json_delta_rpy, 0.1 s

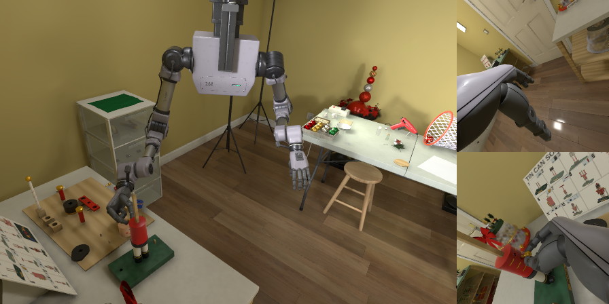R 598 -332 177, 71 65 -26, 61 -76 -21, 2, tips 16 33 124, 21 56 126, 5 45 63, -12 43 55, -28 41 51. L 306 344 152, 10 12 -99, -99 6 -9, 96, tips 15 12 123, 26 -105 124, 5 -106 125, -16 -106 122, -40 -102 103. Base. Camera 1308 -74 898, -85 9 -51, 5 100 7

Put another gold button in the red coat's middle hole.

{"right": {"position": {"x": 0.9, "y": 1.3, "z": -0.3}, "grip": 0.00}}
